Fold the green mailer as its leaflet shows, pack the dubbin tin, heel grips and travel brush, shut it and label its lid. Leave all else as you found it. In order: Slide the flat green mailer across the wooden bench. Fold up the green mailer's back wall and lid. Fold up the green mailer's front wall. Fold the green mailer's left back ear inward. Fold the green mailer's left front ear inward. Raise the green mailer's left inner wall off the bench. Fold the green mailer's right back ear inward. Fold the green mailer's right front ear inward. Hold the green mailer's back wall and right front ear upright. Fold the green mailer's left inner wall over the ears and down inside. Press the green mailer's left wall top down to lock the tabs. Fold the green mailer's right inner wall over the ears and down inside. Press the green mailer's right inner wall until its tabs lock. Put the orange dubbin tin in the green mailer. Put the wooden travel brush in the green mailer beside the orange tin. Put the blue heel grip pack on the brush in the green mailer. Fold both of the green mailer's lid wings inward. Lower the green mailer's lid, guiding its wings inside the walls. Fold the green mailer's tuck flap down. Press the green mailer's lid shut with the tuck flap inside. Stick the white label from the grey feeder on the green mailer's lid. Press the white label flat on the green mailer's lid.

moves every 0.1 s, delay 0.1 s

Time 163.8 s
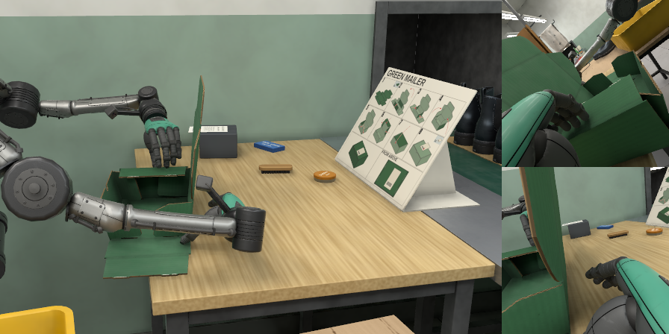C517 R475611512435557551541470586096t520490623i521606624m504606625r488607622l472604602e421572453 L446598572517588455472548583067t515495624i522412625m504414625r488412622l473411609e353570610

Rt491502500
Rt494502500 Lm499500501
Rt492503500
Rt492502500 Lm499501502
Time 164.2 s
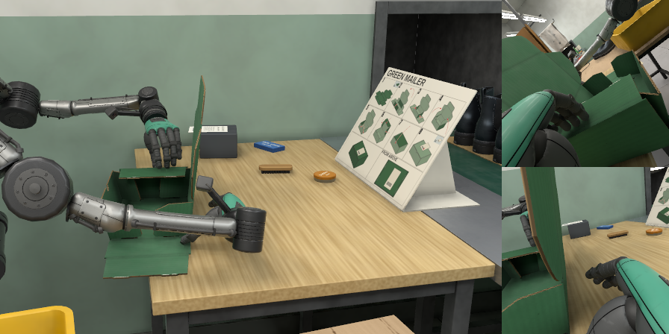C517 R476612512435557551541470586096t521490623i521606624m504606625r488607622l472604602e421572453 L446599572517588455471548583068t515495624i522412625m504411625r488412622l473411609e353570610

hold
L501506500501500501500
Rt491502500
hold
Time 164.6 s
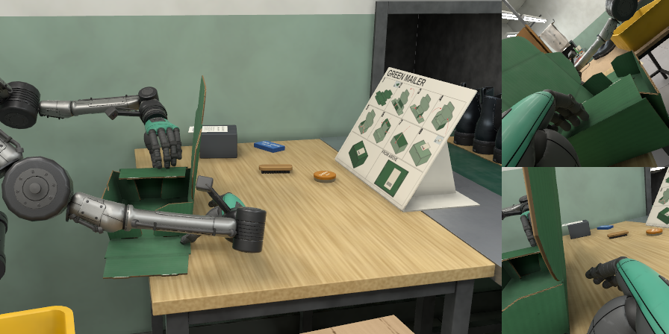C517 R476611512435557551541470586096t521490623i521606624m504606625r488607622l472604602e421572453 L446599572517587455472549583068t515495624i522412625m504410626r488412622l473411609e353570610

Lm500503500
hold
hold
Rt490503500 Lm500504501
Li499500501
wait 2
Lm500504501
